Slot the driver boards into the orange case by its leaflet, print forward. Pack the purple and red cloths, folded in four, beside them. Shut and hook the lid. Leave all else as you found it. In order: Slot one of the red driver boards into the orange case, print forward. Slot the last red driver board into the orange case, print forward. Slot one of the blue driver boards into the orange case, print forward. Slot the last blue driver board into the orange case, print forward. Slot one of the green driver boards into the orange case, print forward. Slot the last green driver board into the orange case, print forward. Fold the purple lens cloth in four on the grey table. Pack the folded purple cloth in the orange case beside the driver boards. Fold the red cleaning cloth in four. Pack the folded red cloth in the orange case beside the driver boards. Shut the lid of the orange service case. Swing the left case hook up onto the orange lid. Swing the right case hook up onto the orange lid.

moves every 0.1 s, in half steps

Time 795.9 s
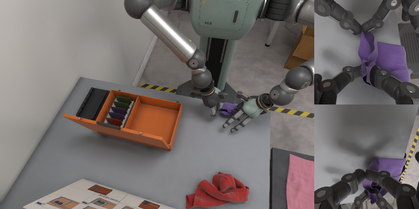C556 R551713380538593495530493595000t500489643i523577645m500505643r477587642e474607428 L568713373451585521542502591000t500510643i523413641m500494644r477423645e667631393

hold
hold
hold
R499498498 L499498498
R498498491 L498498491
R496500483498500501500 L496498483498498500500
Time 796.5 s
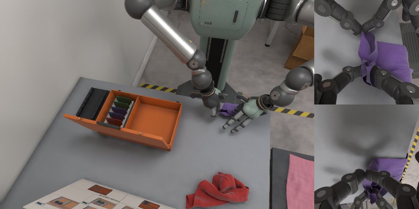C556 R550713378538593495530493595000t500489643i523577645m500505643r477587642e474608428 L568713371451585521542502591000t500510643i523413641m500494644r477423645e667630393

R492500473 L494500474
R490500463497500503500e521502488 L492500463498496501500
R490500457497500503500e526502486 L492500457
R490500453495500503500 L492500453498496500500
R489500452495500503500 L490500453498496500500
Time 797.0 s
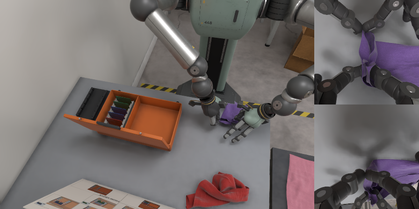C556 R548714366535593492530497595000t500489643i523577645m500505643r477587642e479608425 L567714360450585518539504592000t500510643i523413641m500494644r477423645e662630390

R488500454495500503500e518522484 L489500452498496501500
R489500452495500503500e514528483 L489500452496496501500
R489500452497500503500e521526482 L490500453
R489500452497500505500 L490500453498496500500
R489500452495500505500 L489502452498496500500
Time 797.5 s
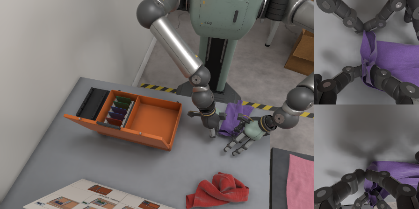C556 R546714353532594490530500595000t500489643i523577645m500505643r477587642e484613421 L564715346449585515536505593000t500510643i523413641m500494644r477423645e655631386

R488500454495502505500 L488500454496496499500
R487502452497500505500 L489500452e456494486
R489500452497500505500e531534481 L489500452496496499500
R489500452 L489500452496496499500
R486502454497502503500 L488502454497496497500
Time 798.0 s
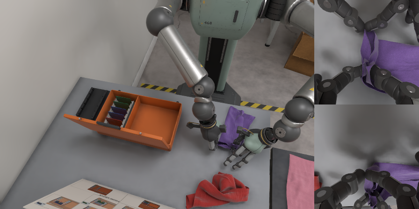C556 R543715339529595487530504595000t500489643i523577645m500505643r477587642e492620417 L561715332450586511534507594000t500510643i523413641m500494644r477423645e645630383

R486502454497500505500e543536483 L488500454
R488500454497500505500e549540483 L488498454498496500500
R490500463497500505500e546538486 L491500461498496500500
R492500472e543538490 L493502470
R494498482 L494500480496498499500
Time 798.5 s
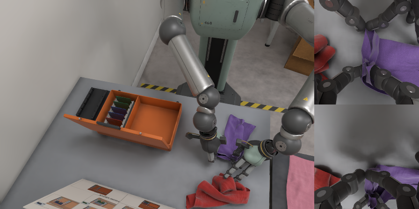C556 R541716328525596486530506595000t500489643i523577645m500505643r477587642e503628414 L559716321450586509532508595000t500510643i523413641m500494644r477423645e634631380

R496498491498502501500 L494498490
hold
L500496502500500500500
R497496503
hold
hold
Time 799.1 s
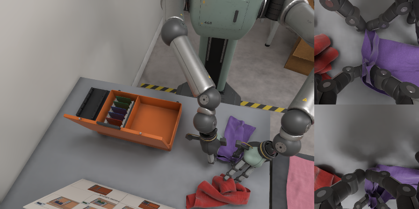C556 R540716326524596485530507595000t500489643i523577645m500505643r477587642e504629413 L559716320450586508531509595000t500510643i523413641m500494644r477423645e633632380

hold
hold
R497498505 L500498502
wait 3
Rt500514493i500503499m500481490r500504497 Lt500485492i500496497m500521488r500497499
Rt500505497i500512494m500494497 Lt500495497m500508496r500489494
Rt500493501i500515492m500509503r500510493 Lt500507501i500489492m500492502r500484491
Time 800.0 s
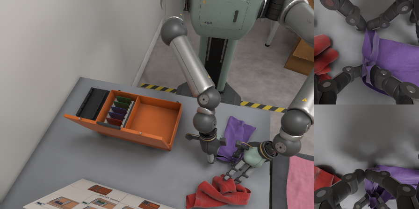C556 R540716327524596485530507595000t500489643i523584642m500505643r477587641e504629414 L559716320450586508531509595000t500511643i523413641m500494644r477417642e633632380

Rt500489502i500518489m500515504r500517487 Lt500512502m500486503r500482489
Rt500489502i500515489m500516504r500515488 Lt500513502m500485503r500484489
Ri500511492m500510502r500508493 Lt500508501i500496497m500490501r500489492
Rt500497500m500504500r500504496 Li500496496m500497500
Rt500499500m500501500r500504496 Li500496496
Rr500504496
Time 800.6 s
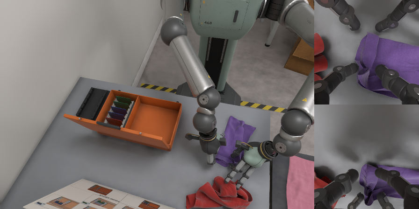C556 R540716327524596485530507595024t500479645i523602629m500520646r477599632e504629414 L559716320450586508531509595025t500522645i523403634m500480646r477399630e633632380

Li500498498
Li500497498r500498498
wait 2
R499496504500498500500t500496500m500503500 L501492502i500496497
R497490503t500495500m500505500 L504486501i500496496
R495482505500498502500m500504500 L506476499499502498500i500496496
